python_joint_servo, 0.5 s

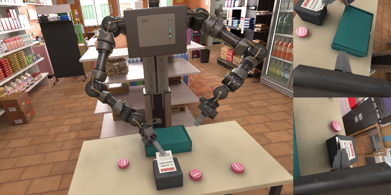R joints 27 23 -74 78 9 -20 -28, 556 -50 98, 69 51 -52, 58 3 81, 0. L joints 44 47 -83 103 -36 -9 42, 412 163 145, 9 -61 -79, -99 -14 0, 0. Torso joints 929. Base. Camera 1276 -119 736, -91 2 -42, 6 99 -8
right.servo_j([0.469, 0.394, -1.288, 1.365, 0.163, -0.343, -0.497])
right.gripper.move(0.000)
left.servo_j([0.768, 0.828, -1.453, 1.799, -0.633, -0.161, 0.739])
left.gripper.move(0.000)
torso.move(0.929)
base.move(0.000, 0.000, 0.000)

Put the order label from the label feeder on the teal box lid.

right.servo_j([0.477, 0.483, -1.259, 1.643, 0.125, -0.542, -0.494])
